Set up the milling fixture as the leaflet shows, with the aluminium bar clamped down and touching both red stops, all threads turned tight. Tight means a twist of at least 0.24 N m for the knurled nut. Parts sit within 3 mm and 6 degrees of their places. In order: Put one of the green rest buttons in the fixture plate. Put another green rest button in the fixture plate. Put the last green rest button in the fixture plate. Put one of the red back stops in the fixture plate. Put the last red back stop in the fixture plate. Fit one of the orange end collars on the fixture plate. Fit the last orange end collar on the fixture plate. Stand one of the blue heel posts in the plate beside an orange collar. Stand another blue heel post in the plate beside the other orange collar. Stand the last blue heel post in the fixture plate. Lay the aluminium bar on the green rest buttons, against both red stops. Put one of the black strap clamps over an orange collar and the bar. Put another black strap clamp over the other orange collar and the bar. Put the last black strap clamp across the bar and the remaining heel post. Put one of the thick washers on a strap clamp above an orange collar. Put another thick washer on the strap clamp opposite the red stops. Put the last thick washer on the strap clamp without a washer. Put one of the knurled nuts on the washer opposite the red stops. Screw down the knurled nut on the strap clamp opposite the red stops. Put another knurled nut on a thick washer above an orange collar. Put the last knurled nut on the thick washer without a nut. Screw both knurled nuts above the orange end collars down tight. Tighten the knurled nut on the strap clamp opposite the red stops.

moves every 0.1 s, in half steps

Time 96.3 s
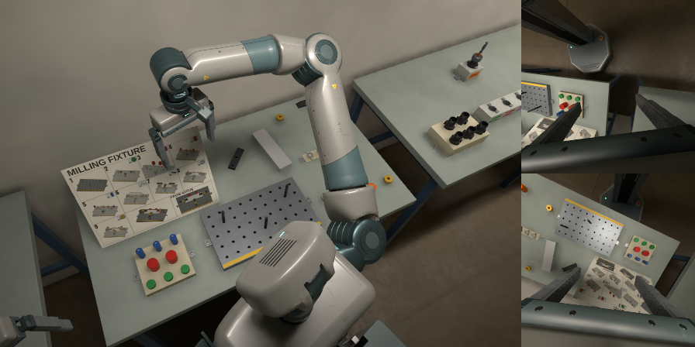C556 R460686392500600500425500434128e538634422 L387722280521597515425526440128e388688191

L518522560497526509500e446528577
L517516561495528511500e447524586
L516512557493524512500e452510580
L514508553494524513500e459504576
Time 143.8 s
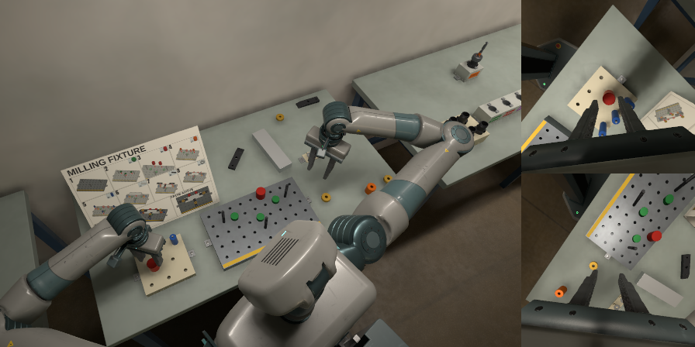C556 R560743417498600500419498558049e644693406 L426763345500600499403500523047e371703281

R671502515498538497500e595588362
R671502515499536496500e590546353
R671502515499534496500e585500349
R669500515502530496500e572464353
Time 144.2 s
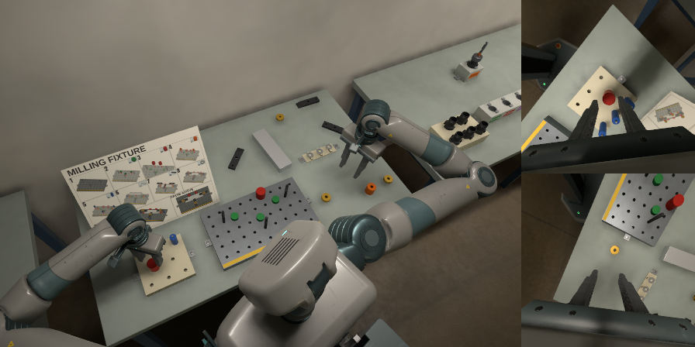C556 R587744420498600499432499574049e659705382 L426763345500600499403500523047e371703281

R650504512502522496500e559444369
R626504512502514496500e544440393
R592506508502508496500e526446427
R562508507e515456454
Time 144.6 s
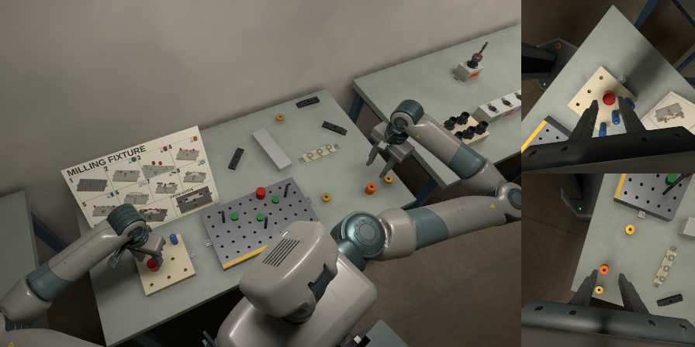C556 R609745422499600500440499580049e667697363 L426763344500600499403500523047e371703281

R536506503501502497500e508468476
R517504501e504472488
hold
R503500498
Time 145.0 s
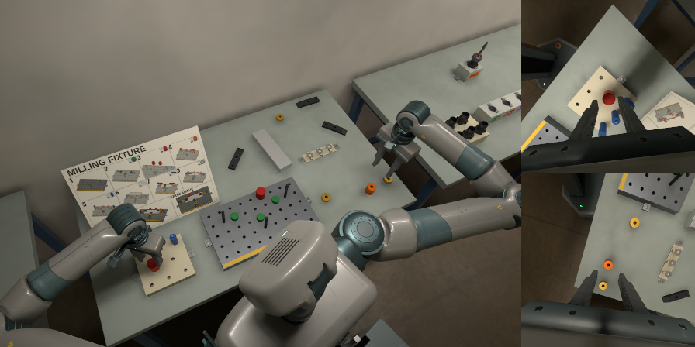C556 R613746423500600500441500581049e668692359 L426763345500600499403500523047e371703281

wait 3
L499498498
hold
R498496497
hold
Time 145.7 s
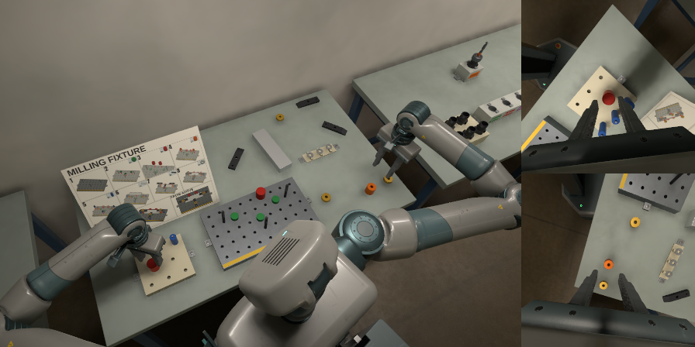C556 R613746423500600500441500581049e668692359 L426763345500600499403500523047e371703281

hold
hold
L501510497
L501524497
L499540496
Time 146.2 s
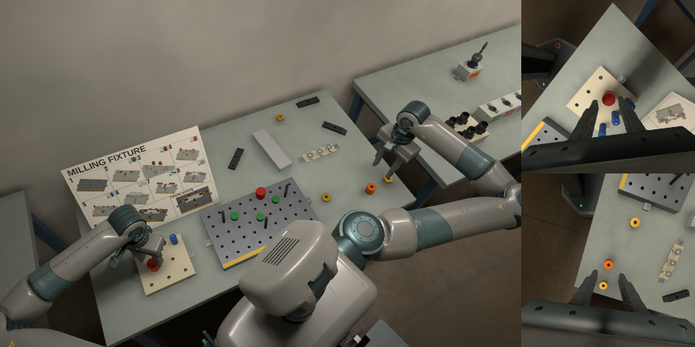C556 R613746423500600500441500581049e668692359 L426765345500600499403500523047e371703281

L499550496
L499546496
L501536497
L501522497
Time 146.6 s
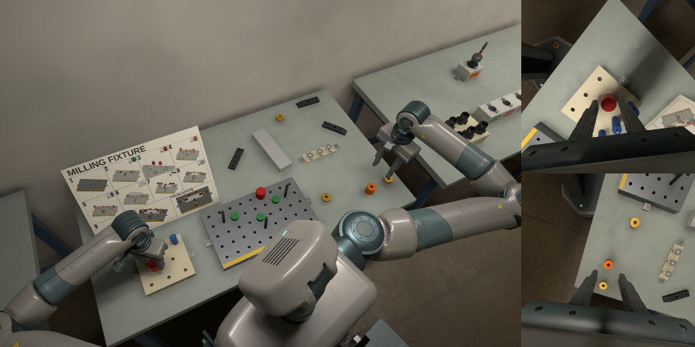C556 R613746423500600500441500581049e668692359 L426772345500600499403500523047e371708280

hold
L501504497
hold
L501500497501500502460
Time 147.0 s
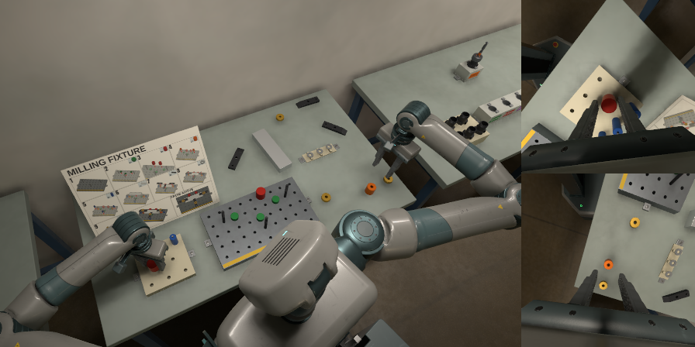C556 R613746423500600500441500581049e668692359 L426774345500600499403500523047e372709280

L499498498501500502460
L499498498500502500461
hold
L501498497502500499500
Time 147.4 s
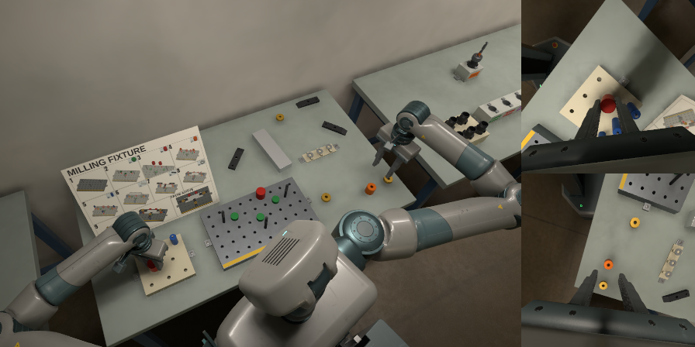C556 R613746423500600500441500581049e668692359 L426774345500600499403500524033e372709280

hold
hold
L501498497500500500500
hold
hold
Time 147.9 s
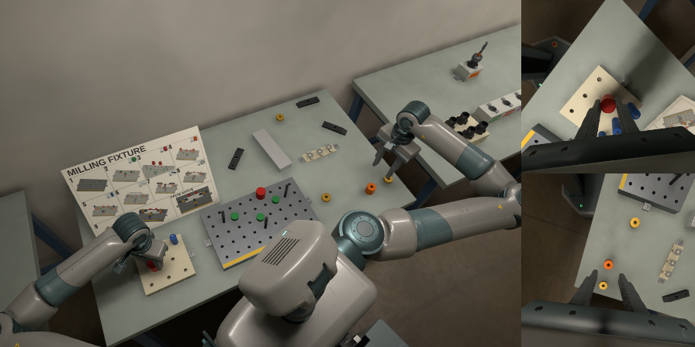C556 R613746423500600500441500581049e668692359 L426774345500600500403500523033e372709280

hold
hold
hold
L498500497
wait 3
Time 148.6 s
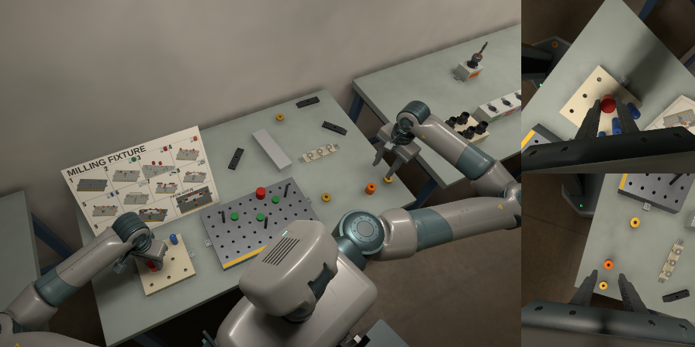C556 R613746423500600500441500581049e668692359 L426774345500600500403500524033e371709279

L498484497
L499466496
L506430501
L513402508
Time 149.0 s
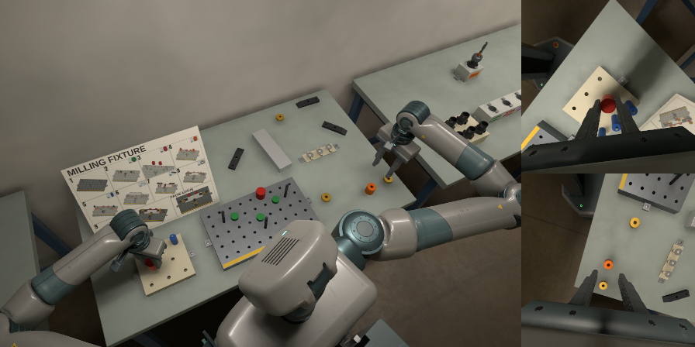C556 R613746423500600500441500581049e668692359 L426769344500600500403500523033e371707280

L536384529
L561384551e520426595
Re499500503 L586406575
L604432591
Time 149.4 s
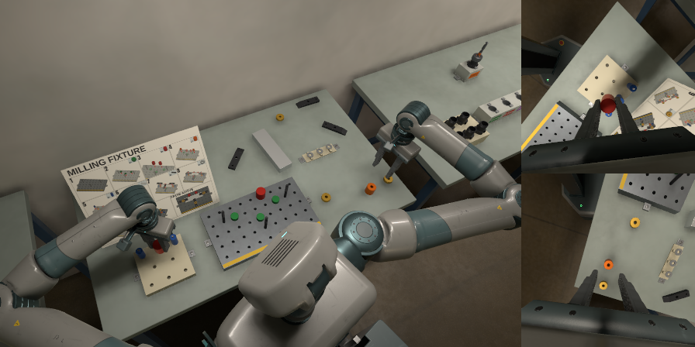C556 R613746423500600500441500581049e668692359 L436750353500600500403500523033e374696293

L616458601
L621480602
L622492603
L623496605
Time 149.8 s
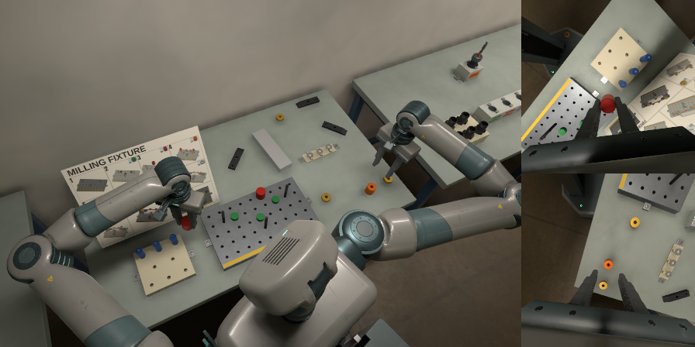C556 R613746423500600500441500581049e668692359 L453747368500600499403500523033e387691317

L623498605
L622502606
L622510606
L619522603
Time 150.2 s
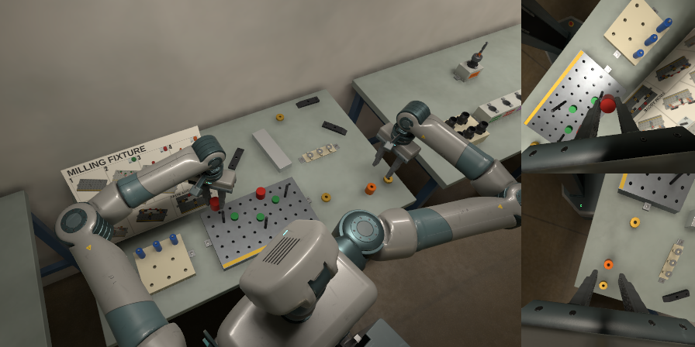C556 R613746423500600500441500581049e668692359 L476747388500600499403500523033e405691337

L609546595
L596568582
L568584558
L541584535
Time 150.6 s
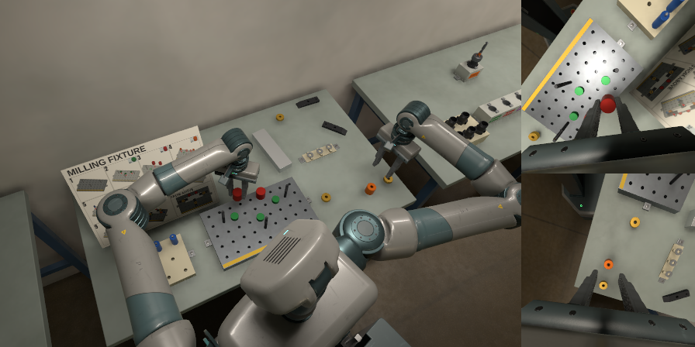C556 R613746423500600500441500581049e668692359 L491758401499600499403500523033e423695349

L517570515
L505550504
L500530500
L499514498
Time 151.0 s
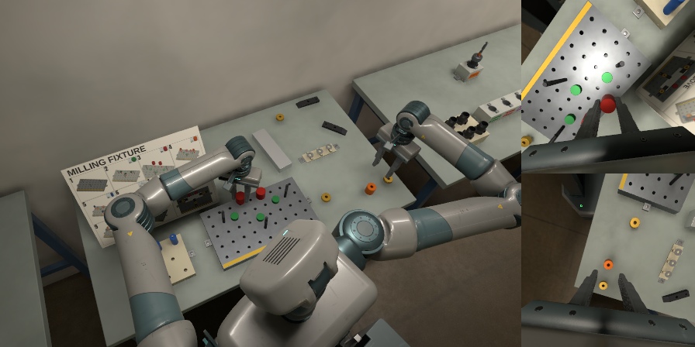C556 R613746423500600500441500581049e668692359 L492766403500600500403500523033e425702350

hold
hold
hold
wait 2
L501504497
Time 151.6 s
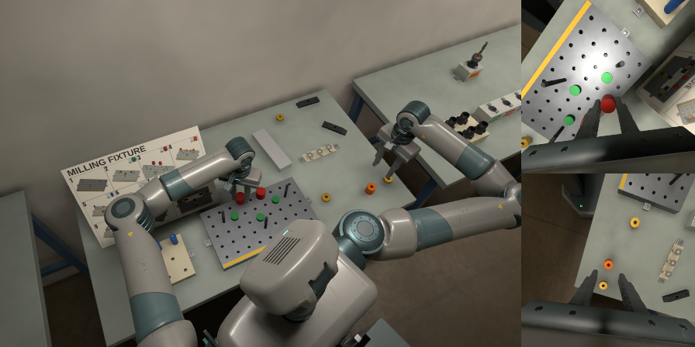C556 R613746423500600500441500581049e668692359 L492767402500600500403500523033e425702350

L501508497
L501514497e504502502
L499516498
L499520498
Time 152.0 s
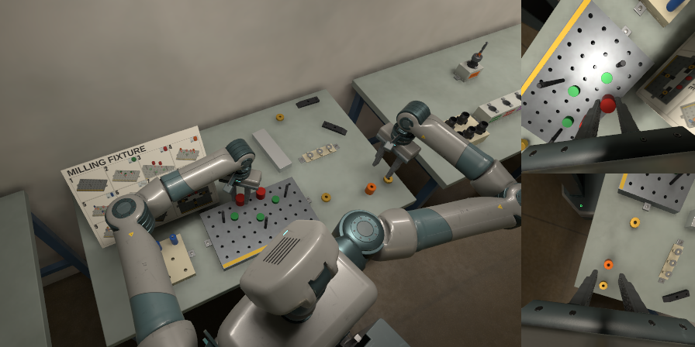C556 R613746423500600500441500581049e668692359 L492770403500600500403500523033e425703350

L501522497
L501520497
hold
L499504498
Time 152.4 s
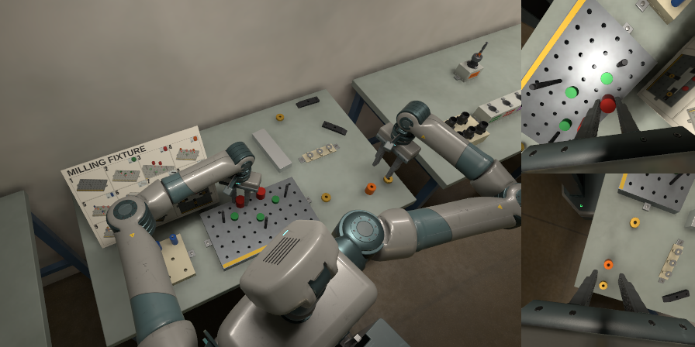C556 R613746423500600500441500581049e668692359 L492773403500600500403500523033e426705349

hold
hold
R501512497 L501500497500500500510
R501530497 L501498497
R499562496 L501486497
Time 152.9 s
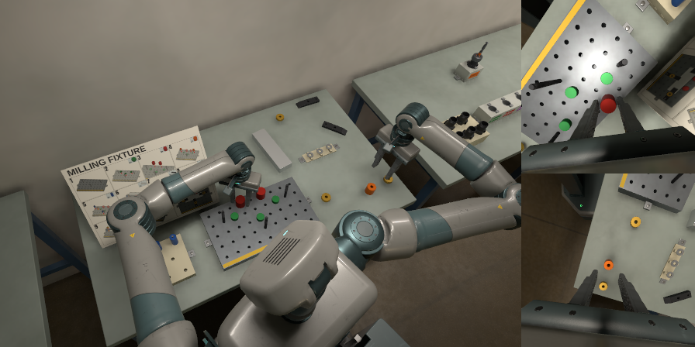C556 R613749423500600500441500581049e668692359 L492773403500600499403500523043e426705349

R499586496 L499466496
R499594496e499514498 L497430495
R499588496 L489398488
R501568497 L471378471
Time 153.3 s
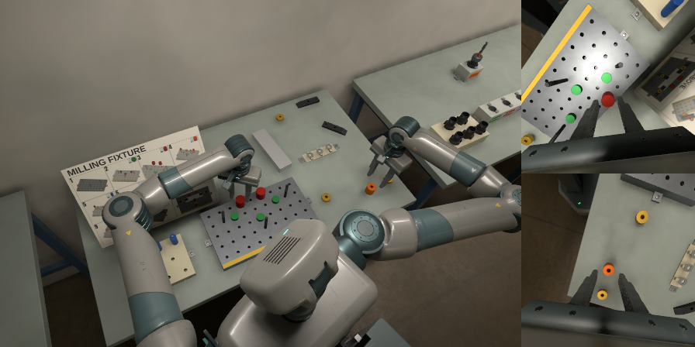C556 R613764423500600499441500581049e668693358 L491762402500600500403500523043e425700350

R501548497 L448376448
R498526497 L422396423
R498510497 L402420404500500500497
L387452393
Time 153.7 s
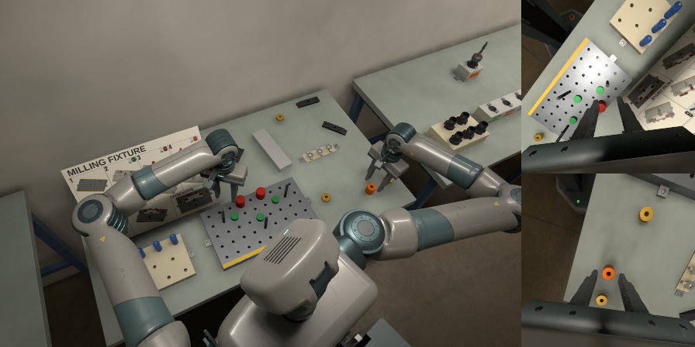C556 R613769422500600500441500581049e668694358 L479746390500600501403500523040e412690343

L383474386498500501497
L380490383
L379496381497500499500e389504382
L379500381e397502372
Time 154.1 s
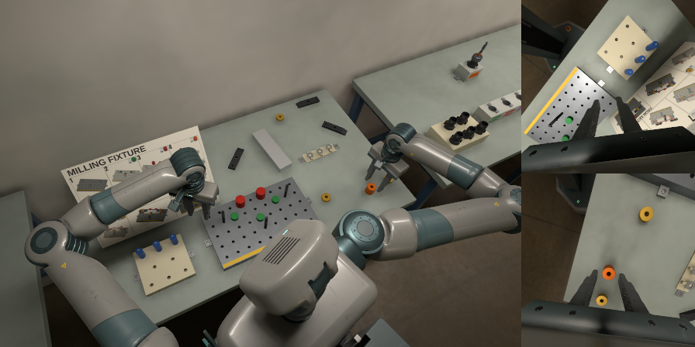C556 R613769422500600500441500581049e668694358 L459743372500600501403500523039e393690326

L378500382497500499497
L379500381
L379500381
L379500381
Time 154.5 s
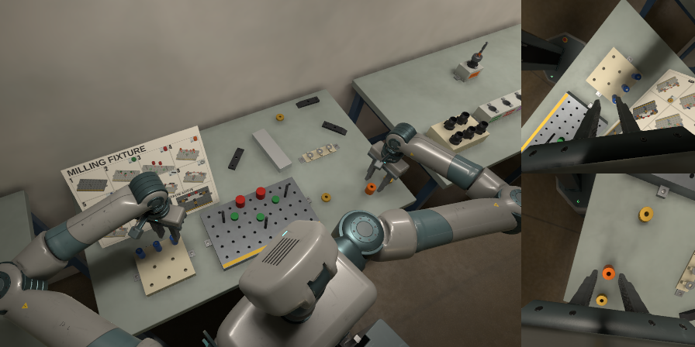C556 R613769422500600500441500581049e668694358 L440743354500600501403500524036e378691302

L378500382
L379500381
L379500381
L382502384
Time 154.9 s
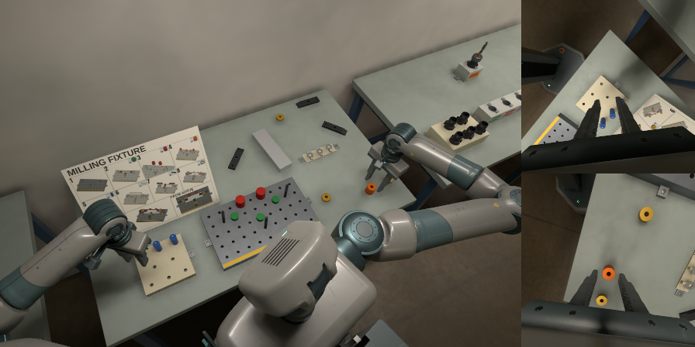C556 R613769422500600500441500581049e668694358 L420743335500600501403500524036e368692273

L387504388
L401506403
L418506420
L442508442
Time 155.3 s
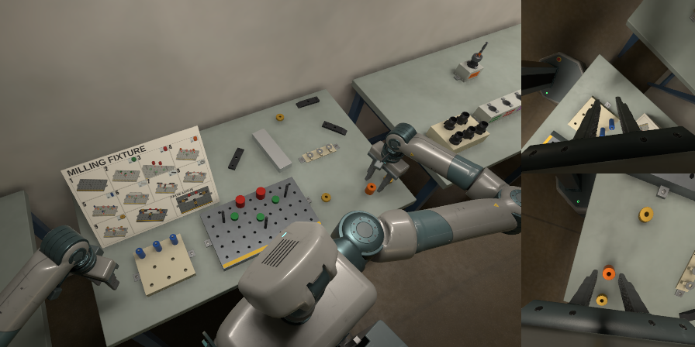C556 R613769422500600500441500581049e668694358 L404744320500600500403500524036e367693247

L462510461
L479508476
L489506488
hold
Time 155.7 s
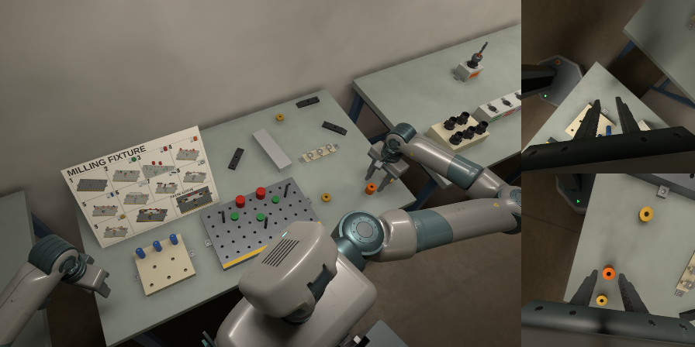C556 R613769422500600500441500581049e668694358 L400746317500600500403500524036e368694240

hold
hold
R500510500
R500524500
R500540500
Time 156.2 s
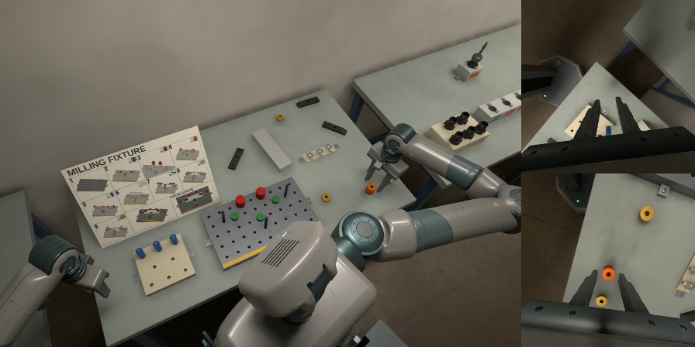C556 R613771422500600500441500581049e668694359 L400746317500600500403500523036e368694240

R500548500
R502544499
R501534497
R501520497
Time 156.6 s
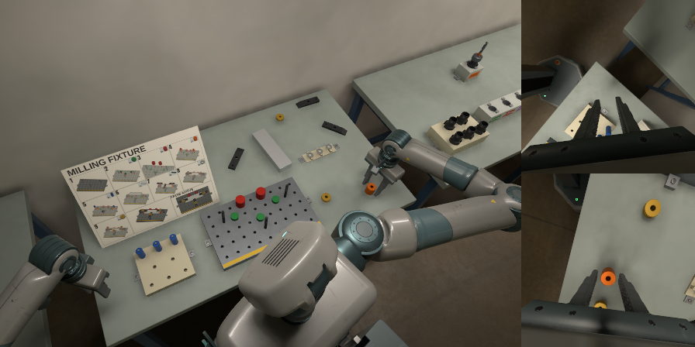C556 R613778423500600500441500581049e668694360 L400746317500600500403500524036e368694240

R499510498
hold
hold
hold
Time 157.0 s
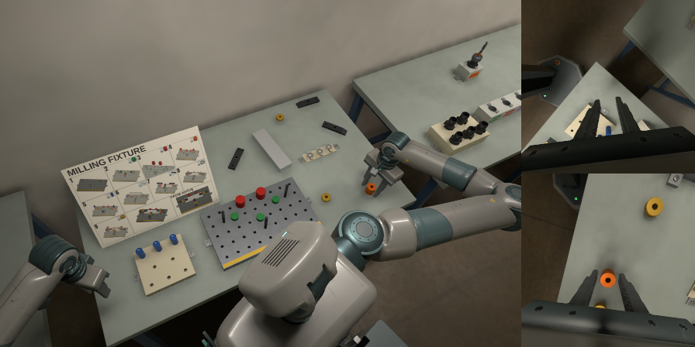C556 R613780423500600500441500581049e668694360 L400746317500600500403500524036e368694240

R501498497500500500460
R501498497500500500460
R501498497500500500460
R501498497500500500490
R501498497500500500490
R501498497500500500490
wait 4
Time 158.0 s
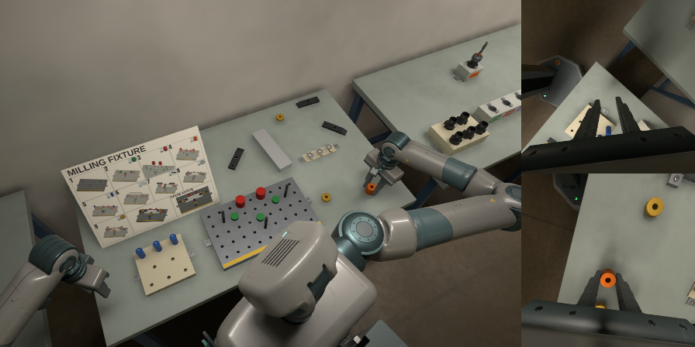C556 R613780423500600500441500581033e668694360 L400746317500600500403500523036e368694240

R501484497e501506497
R499464498e503502493
R493428497e503496493
R485396496e502488499
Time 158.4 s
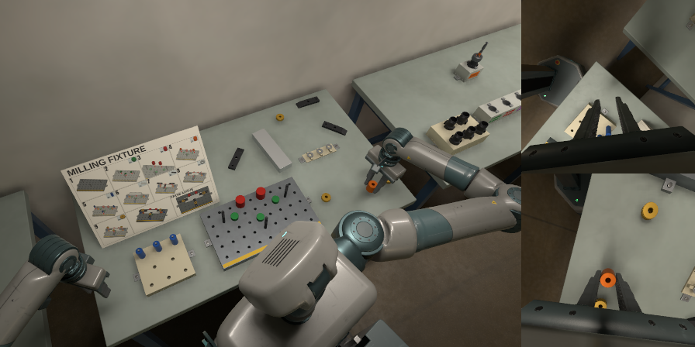C556 R613773423500600500441500581033e668695359 L400746317500600500403500523036e368694240

R464370493e494488521
R440362490e488488544
R405376484e477488578
R378402480e466488604 Le500494500
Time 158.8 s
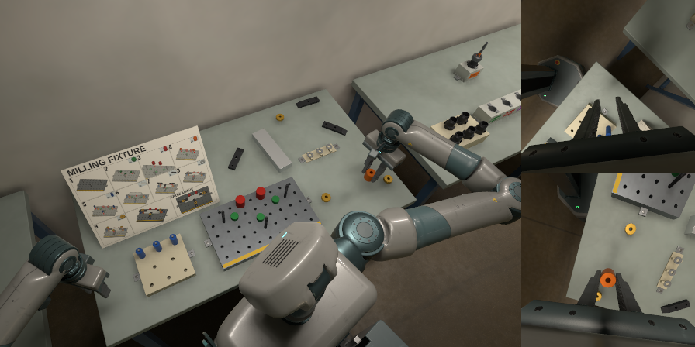C556 R602752421500600500441500581033e667693364 L400746317500600500403500523036e368694240

R356436476e451488629
R344462475e435486647
R337482472e417486657
R334492472
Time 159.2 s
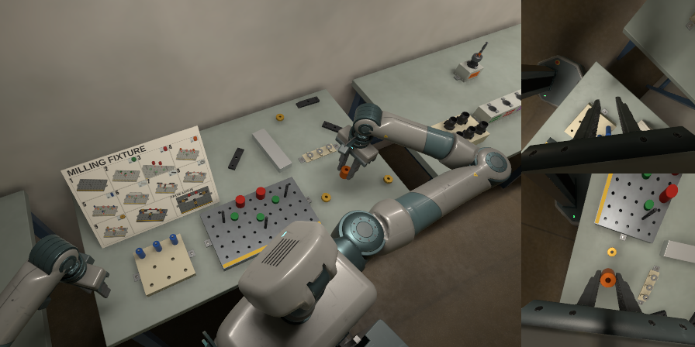C556 R577746418501600500441500581033e658691386 L400746317500600500403500523036e368693240

R333496470
R331498471
R334500472
R340504473
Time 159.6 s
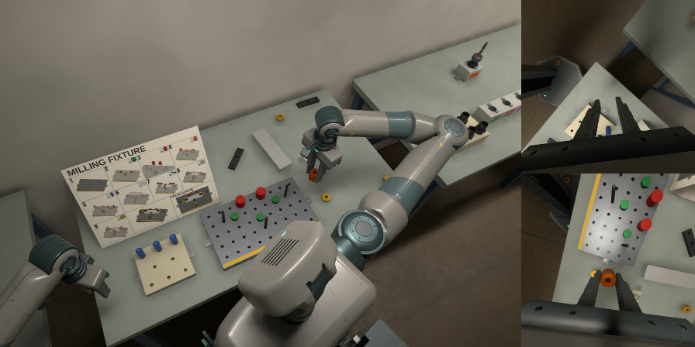C556 R550746414501600500441500581033e637689413 L400746317500600500403500524036e368693239

R361510475
R387514479e378496580 L501498497
R430520485
R466524492
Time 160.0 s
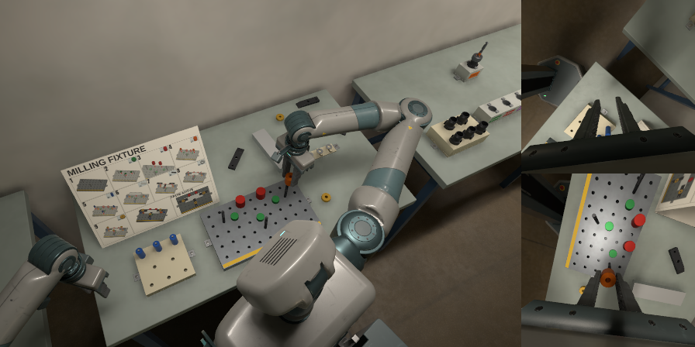C556 R533748411501600500441501581033e616688428 L400746317500600500403500524036e368693239

R491520497
R499514498
hold
hold
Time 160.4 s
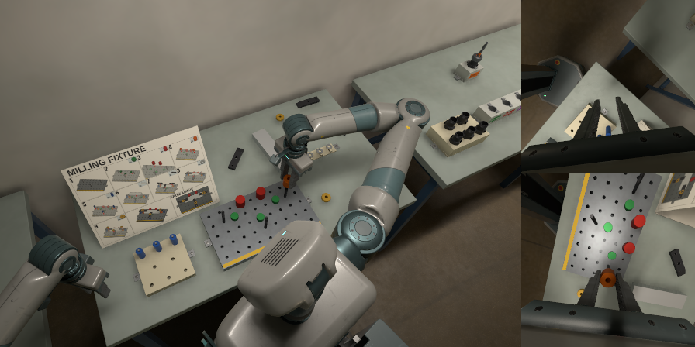C556 R532751411500600500441500581033e615689429 L400746317500600500403500523036e368693239

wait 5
R503498498
hold
hold
R502498499
hold
hold
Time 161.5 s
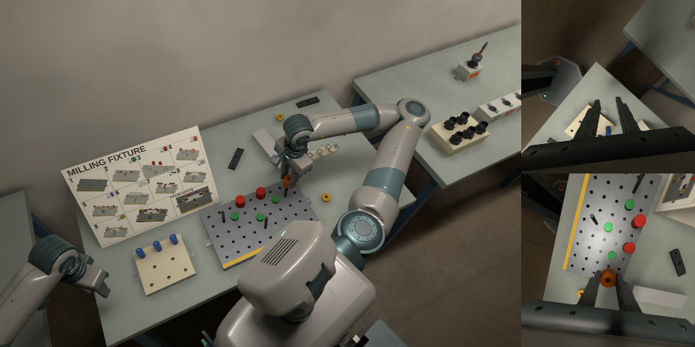C556 R532751411500600500441500581033e615689429 L400746317500600500403500524036e368693239

R502502499
R502508499
R502512499
R501516497
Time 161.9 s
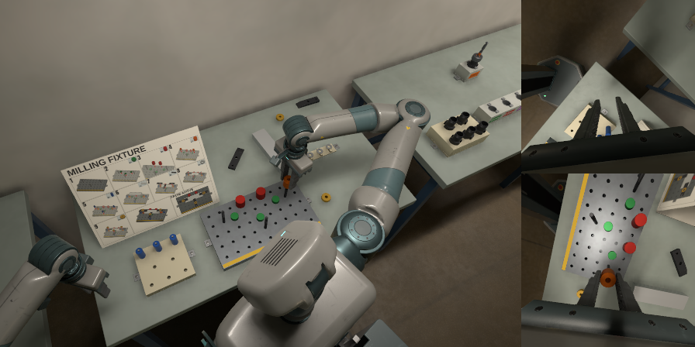C556 R532753411500600500441500581033e615690429 L400746317500600500403500524036e368693239

R501522497
R501532497
R502552499
R502568499
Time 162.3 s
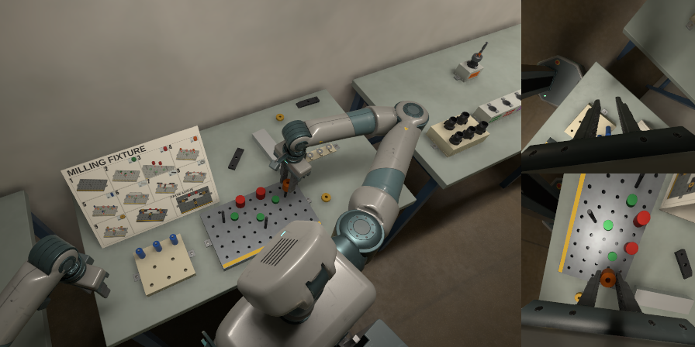C556 R532759411500600500441500581033e615691428 L400746317500600500403500523036e368693239

R502578499
R502576499
R502560499
R502542499
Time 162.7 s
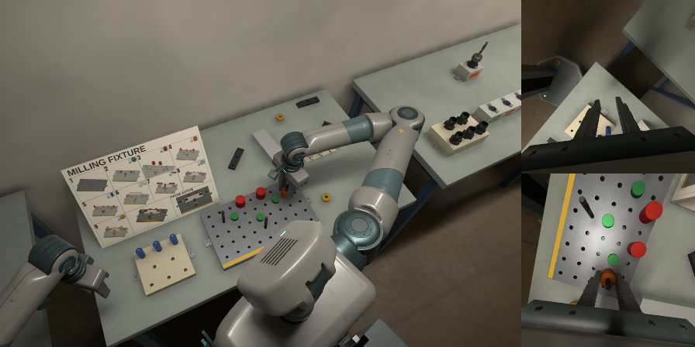C556 R532771411500600499441500581033e615696428 L400746317500600500403500523036e368693239

R502524499
R502512499
hold
hold
R502502499500500500510
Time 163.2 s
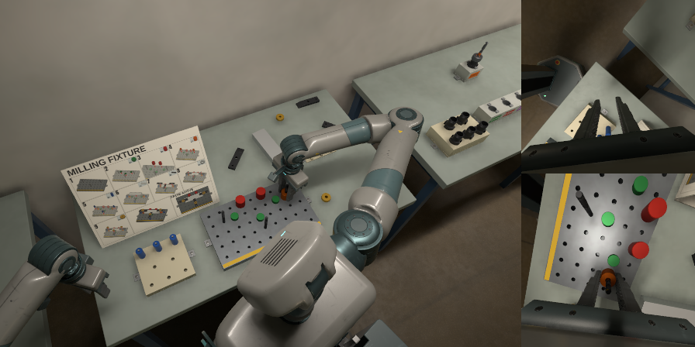C556 R532773411500600500441500581033e615697428 L400746316500600500403500523036e368693239

hold
hold
hold
R501494497
